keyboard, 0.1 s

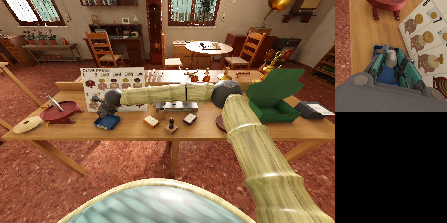R -393 473 492, -64 71 30, 42 0 91, 24. Camera 562, 0 68 73, 100 0 0

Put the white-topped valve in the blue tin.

> d1 f7 x10
